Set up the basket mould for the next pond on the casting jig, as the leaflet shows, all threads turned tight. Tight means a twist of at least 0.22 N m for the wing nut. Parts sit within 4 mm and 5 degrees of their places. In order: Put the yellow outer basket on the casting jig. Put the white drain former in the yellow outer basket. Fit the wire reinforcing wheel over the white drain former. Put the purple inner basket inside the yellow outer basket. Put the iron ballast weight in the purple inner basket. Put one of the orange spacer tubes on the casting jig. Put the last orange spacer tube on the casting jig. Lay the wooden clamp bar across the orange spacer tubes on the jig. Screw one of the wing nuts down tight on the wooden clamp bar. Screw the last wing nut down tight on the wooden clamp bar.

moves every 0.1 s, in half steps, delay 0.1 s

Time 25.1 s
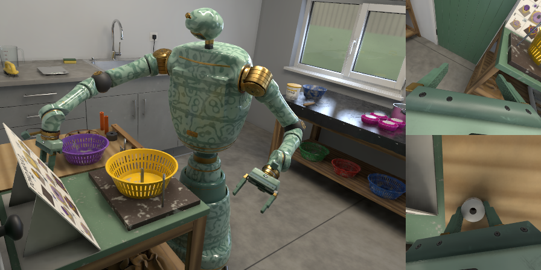C523 R361666519487598484421500561046e396592591 L557661482441548435422487562110e620624583

hold
R500492500
R502480500
R510460499500496500500
R522442498500492500500
R536422495500488500500
R550412492502484500500
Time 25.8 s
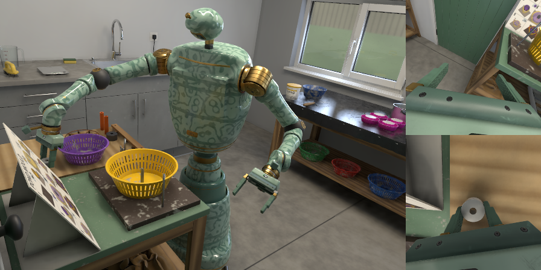C523 R363658518487598483419500559046e394588594 L557661482441548435422487562110e620624583

R565416487502482500500
R579428484502480498500
R593448482500480498500
R603464480500480498500
R609476479500482500500
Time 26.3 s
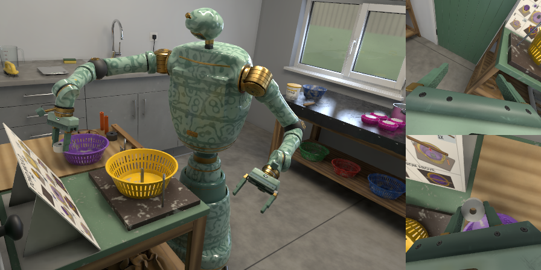C523 R381639515490598481411499545046e390579597 L557661482441548435422487562110e620624583

R609480477500482500500
R609482477500482498500
R609482477502482498500
R609484479502482500500
R607486479500480500500
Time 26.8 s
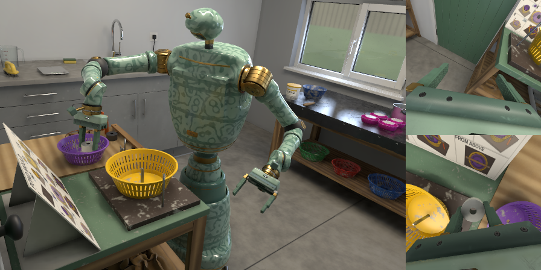C523 R410634509493598480405499530046e394576589 L557661482441548435422487562110e620624583

R607494479500480498500
R609502479500482498500
R607514479500482500500
R605524480500482500500
R597530480498482498500
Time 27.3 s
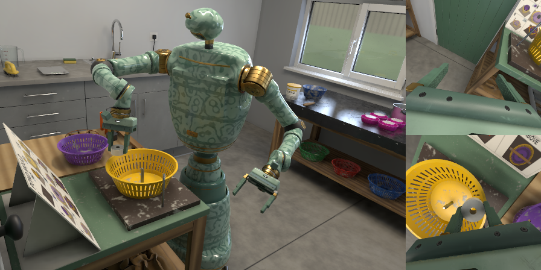C523 R438633504497598480401499513046e403576577 L557661482441548435422487562110e620624583

R585528483498484498500
R563522489500488500500
R544514492500492500500
R522506496
hold
